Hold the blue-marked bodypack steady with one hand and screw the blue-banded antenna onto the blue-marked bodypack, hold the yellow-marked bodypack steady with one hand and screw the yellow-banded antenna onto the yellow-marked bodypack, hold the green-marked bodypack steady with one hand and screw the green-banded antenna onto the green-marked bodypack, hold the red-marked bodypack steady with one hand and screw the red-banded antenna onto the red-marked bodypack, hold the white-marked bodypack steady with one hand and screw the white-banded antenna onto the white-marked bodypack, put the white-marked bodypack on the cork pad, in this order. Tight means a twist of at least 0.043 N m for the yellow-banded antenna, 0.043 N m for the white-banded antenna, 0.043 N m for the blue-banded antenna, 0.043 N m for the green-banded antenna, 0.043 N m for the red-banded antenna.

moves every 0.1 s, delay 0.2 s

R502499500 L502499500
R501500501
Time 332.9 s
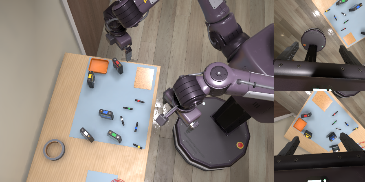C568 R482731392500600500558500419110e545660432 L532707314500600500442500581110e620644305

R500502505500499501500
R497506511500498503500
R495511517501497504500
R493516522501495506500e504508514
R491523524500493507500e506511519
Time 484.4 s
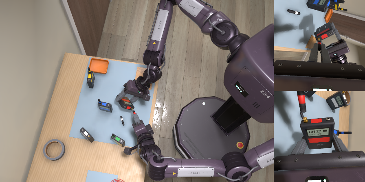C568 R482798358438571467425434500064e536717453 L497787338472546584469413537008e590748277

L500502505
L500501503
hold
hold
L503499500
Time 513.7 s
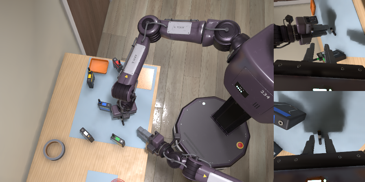C568 R480817345487599497595514528025e514728415 L501795323429531564508593464026e616747248

R500506499499500500474
hold
R501500500
hold
hold
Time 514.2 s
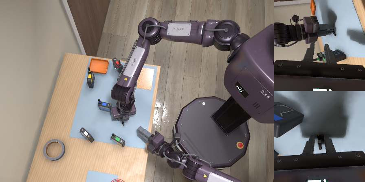C568 R479822345487599496595514528025e514730413 L501795323429531564508593464026e616747248

hold
hold
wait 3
R502494500
R503487500
R505476496498495499500
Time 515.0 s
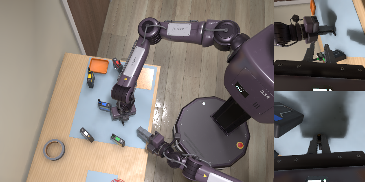C568 R479822345487599496595514528009e514731414 L501795323429531564508593464026e616747248

R509467492494488497500
R514465487489480494500
R518467482486474493500
R519473479485474495500
R518481480485478497500
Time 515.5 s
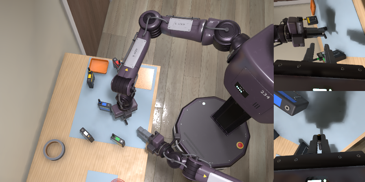C568 R484807341495598482587513547009e515726419 L501795323429531564508593464026e616747248

R515490484490485498500
R511496488494492499500
R506499493
hold
R502499501500500500500
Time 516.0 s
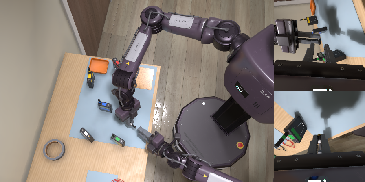C568 R491800332508593464570521568009e516725424 L501795323429531564508593464026e616747248

hold
hold
hold
L497501504
L492504508501500501500
L489505511
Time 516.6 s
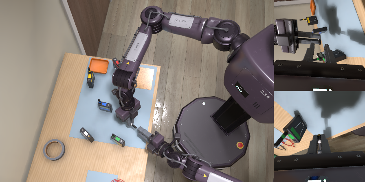C568 R491800332508593463570521568009e516725424 L501795323429531564508593464026e616747248

L490504510
L493502507
L497501504500500500475
L500500501
hold
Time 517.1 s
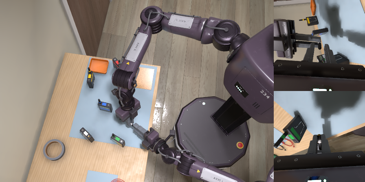C568 R491800332508593464570521568009e516725424 L496798328429530564507593465026e610749253

hold
hold
hold
hold
hold
